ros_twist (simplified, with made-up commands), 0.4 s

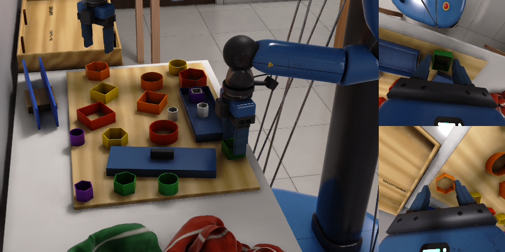R 548 -286 823, 0 0 -100, -74 68 0, 61. L 273 174 770, 0 0 -100, -13 99 0, 53. Base. Camera 611 1307 1550, -17 -83 -53, -98 19 2

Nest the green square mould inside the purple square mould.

right_twist: {linear: {x: 0.000, y: 0.000, z: 0.000}, angular: {x: 0.00, y: 0.00, z: 0.00}}
right_gripper: {position: 0.061}
left_twist: {linear: {x: 0.000, y: 0.000, z: 0.011}, angular: {x: 0.00, y: 0.00, z: 0.00}}
left_gripper: {position: 0.040}
cmd_vel: {linear: {x: 0.000, y: 0.000}, angular: {z: 0.000}}
